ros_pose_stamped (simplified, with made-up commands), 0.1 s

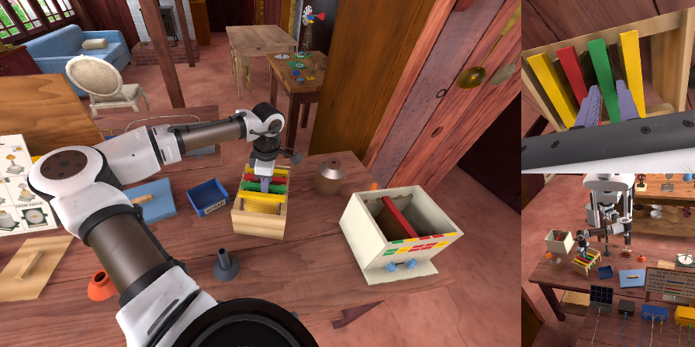R 672 -102 126, 0 0 -100, -95 32 0, 24. Base. Camera 251 -14 599, 70 -12 -70, -17 -99 0
pose: {position: {x: 0.6717, y: -0.1019, z: 0.1264}, orientation: {x: 0.584, y: -0.812, z: -0.001, w: 0.001}}
gripper: {position: 0.0241}
base: {forward: 0.0000, left: 0.0000, turn_left: 0.000}

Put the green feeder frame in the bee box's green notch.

pose: {position: {x: 0.6713, y: -0.1016, z: 0.1231}, orientation: {x: 0.584, y: -0.812, z: 0.000, w: 0.000}}
base: {forward: -0.0001, left: -0.0002, turn_left: 0.000}
